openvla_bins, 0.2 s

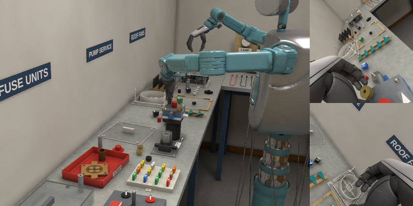R 235 -304 2048, -4 95 32, -100 -4 -2, 36, tips 14 21 124, 24 72 125, 6 73 125. L 68 -16 1687, -3 95 31, -1 31 -95, 29, tips 15 -25 124, 23 -69 125, 6 -69 125. Base. Camera 699, 4 -95 -32

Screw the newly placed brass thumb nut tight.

128 128 128 128 128 128 96 128 128 128 128 128 128 128 128 128 128 128 128 130 75 111 77 128 128 128 128 128 128 128 128 128 128 128 128
